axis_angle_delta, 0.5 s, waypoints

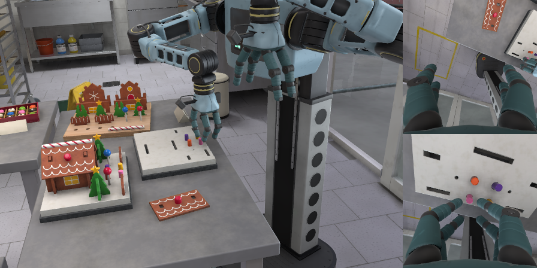R 303 17 60, 0 0 -100, -8 -100 0, 24, tips 19 -20 131, 19 20 131, -19 20 131, -19 -19 131. L 358 329 300, 0 0 -100, 0 -100 0, 112, tips 19 66 131, 19 -66 131, -19 -66 131, -19 66 131. Base. Camera 916 945 563, -49 -77 -41, -83 56 -4

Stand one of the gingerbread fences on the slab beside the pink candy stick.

right position: 8.4 -14.0 4.9; rotation: -0.03 0.02 -1.00 7.8; gripper: 2.4; thumb: 0.0 0.0 0.0; index: 0.0 0.1 0.0; middle: 0.0 0.0 0.0; ring: 0.0 0.1 0.0
left position: 0.0 -0.1 0.0; rotation: 0.73 -0.68 0.00 0.1
base: 0.0 0.0 0.0
